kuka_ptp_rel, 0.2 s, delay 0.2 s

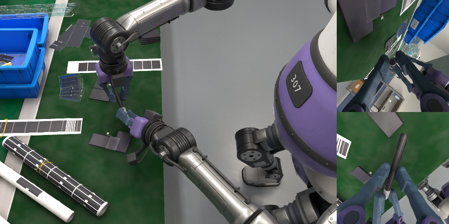R joints 84 -6 -89 32 -95 86 107, 641 -31 827, 0 0 -100, -94 -34 0, 13. L joints 52 32 -69 90 51 -21 144, 617 32 821, 60 -70 -39, 72 26 64, 13. Torso joints 154. Camera 546 536 1504, -5 -60 -80, -100 3 4

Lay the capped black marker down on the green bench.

R: PTP_REL {A1 0.00, A2 0.15, A3 0.00, A4 0.25, A5 0.00, A6 0.00, A7 0.10}
R: GRIP(9.9)
L: GRIP(45.1)
